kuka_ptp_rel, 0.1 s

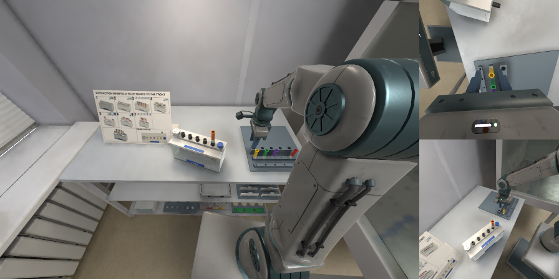R joints -14 9 -9 117 2 55 87, 457 40 156, -1 0 -100, 99 12 -1, 36. Torso joints 481. Base. Camera 1 164 641, 67 12 -74, 17 -98 0

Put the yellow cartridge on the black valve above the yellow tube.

PTP_REL {A1 0.72, A2 1.05, A3 -0.36, A4 0.26, A5 0.37, A6 -1.26, A7 -1.31}
